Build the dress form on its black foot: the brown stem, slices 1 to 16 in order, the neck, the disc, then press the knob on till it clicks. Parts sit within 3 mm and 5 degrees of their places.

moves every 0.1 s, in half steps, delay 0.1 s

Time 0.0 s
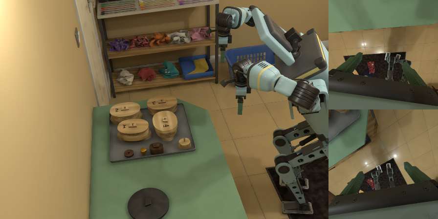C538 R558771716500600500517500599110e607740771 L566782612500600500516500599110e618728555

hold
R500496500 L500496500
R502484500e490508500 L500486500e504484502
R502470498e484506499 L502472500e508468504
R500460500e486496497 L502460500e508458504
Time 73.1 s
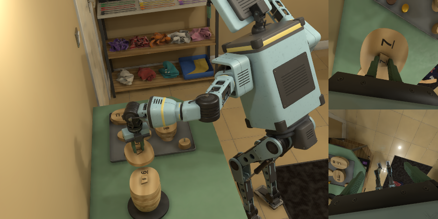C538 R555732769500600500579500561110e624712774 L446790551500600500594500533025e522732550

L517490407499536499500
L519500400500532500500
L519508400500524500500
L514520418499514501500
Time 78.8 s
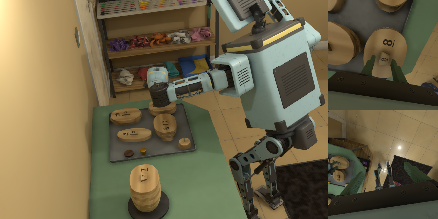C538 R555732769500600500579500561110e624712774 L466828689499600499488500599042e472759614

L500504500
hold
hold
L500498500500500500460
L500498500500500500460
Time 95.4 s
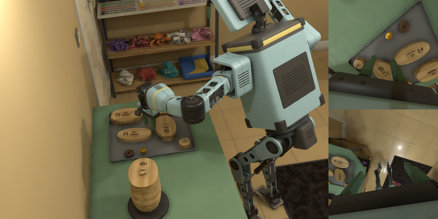C538 R555732769500600500579500561110e624711774 L455806614499600498430501571042e506739558

L512530609501532499500
L514530610501534499500
L517530610501534501500
L517528610501532501500
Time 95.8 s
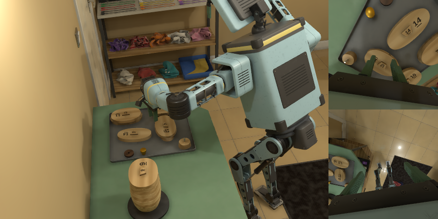C538 R555732769500600500579500561110e624711774 L457812637500600499449501586042e491743570

L517528608500532500500
L517530608500532500500
L520532608500530500500
L521534609500526500500e462526597
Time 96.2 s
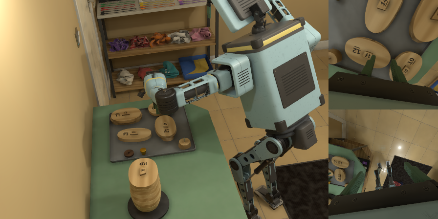C538 R555732769500600500579500561110e624711774 L461819661499600499472501596042e479749588

L520536605501520501500
L520540599501512501500
L518548581501506499500
L510552547
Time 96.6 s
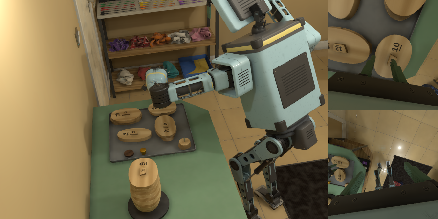C538 R555732769500600500579500561110e624712774 L465827684499600499486501599042e472755609

L503540517501500501500
L503520503
L500504500
hold
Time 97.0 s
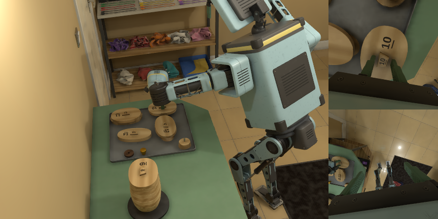C538 R555732769500600500579500561110e624712774 L466835690499600499487501599042e471759616

hold
L500500500500500500460
L500500500500500500460
L500500500500500500466
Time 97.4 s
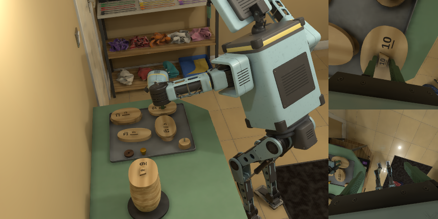C538 R555732769500600500579500561110e624712774 L466835690499600499487501599027e471759616

hold
L500498500
L500496500
L500484500
L500466497
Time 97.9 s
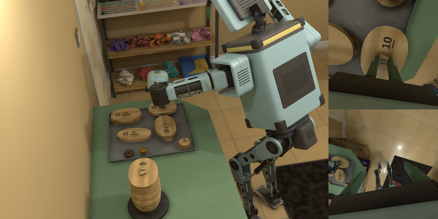C538 R555732769500600500579500561110e624712774 L466835690499600499487501599025e471759616

L496448479500502500500
L489438449500506500500
L483440421500510500500
L480448407500516500500
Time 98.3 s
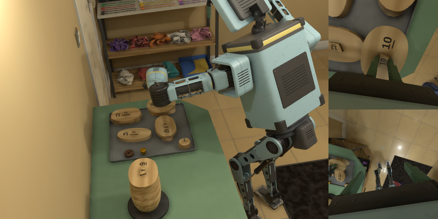C538 R555732769500600500579500561110e624712774 L465823683499600499490500600025e472755610

L482456402499524499500
L480458401499530499500
L482462400499532499500
L482464400500532500500
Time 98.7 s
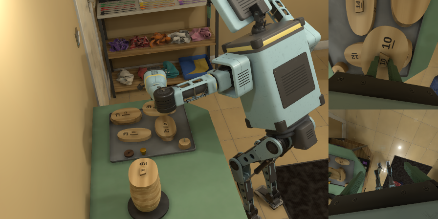C538 R555732769500600500579500561110e624712774 L461814662499600500509500600025e478749590

L483462398500534500500
L485462400499534499500e554482424
L485464400499534499500
L485464400500534500500
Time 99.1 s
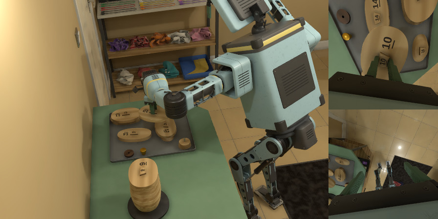C538 R555732769500600500579500561110e624712774 L458806640500600500534500594025e489744572

L486464398499534501500
L489462398499532499500
L488462397499534499500e560496455
L488464400500534500500
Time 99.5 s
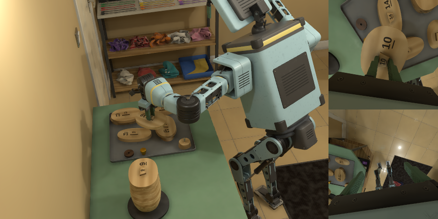C538 R555732769500600500579500561110e624712774 L455798618500600500555500583025e503740560

L489464398500534500500
L490462397499534501500
L490462397499534501500e547498476
L490462397500534500500e538502482
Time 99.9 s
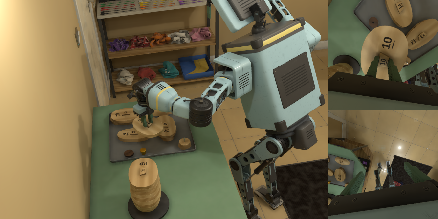C538 R555732769500600500579500561110e624712774 L453790595500600500575500567025e515739552

L493464397499534499500
L495466398497534500500
L495468398499534501500
L495468395500534500500
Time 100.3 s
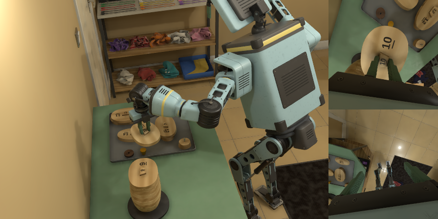C538 R555732769500600500579500561110e624712774 L452782573500600500589500546025e523739548

L497472395500534500500
L497476395499534501500e514476497
L497482393497532500500e507472501
L497488393497530500500e497486503
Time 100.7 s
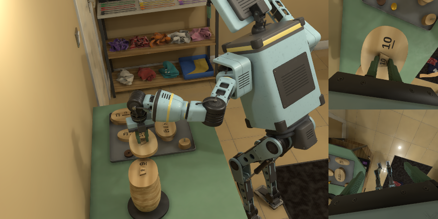C538 R555732769500600500579500561110e624712774 L452776550500600500597500522025e527736547

L497494393499524501500
L499502391500518500500
L500516404500510500500
L500528429499504501500
